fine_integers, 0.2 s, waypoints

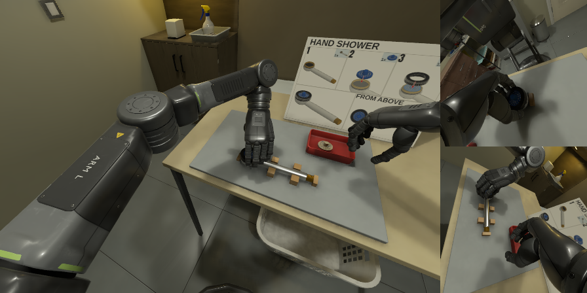R 495 -229 137, 0 0 -100, 70 71 0, 30, tips 15 24 124, 20 69 125, 4 69 125, -13 69 121, -28 71 110. L 520 27 47, -1 0 -100, 99 15 -1, 53, tips 14 -14 124, 21 -82 126, 4 -81 125, -12 -75 122, -27 -77 109. Base. Camera 171 19 431, 67 20 -71, 23 -97 -5
49460,-22945,13722,-11862,-29069,2,3037,1490,2402,12418,2046,6940,12503,433,6938,12527,-1261,6944,12131,-2790,7127,10966,52046,2734,4689,-20461,-23775,111,5316,1405,-1371,12430,2131,-8227,12553,405,-8146,12530,-1238,-7452,12201,-2748,-7727,10891,0,0,0

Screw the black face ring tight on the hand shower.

49462,-22932,13719,-11864,-29066,0,3027,1512,2362,12409,2039,7015,12566,436,6913,12530,-1259,6950,12128,-2786,7145,10966,52121,2827,4681,-20140,-24030,110,5456,1373,-1319,12422,2107,-8299,12540,383,-8221,12517,-1238,-7652,12201,-2748,-7927,10891,-3,-3,-1
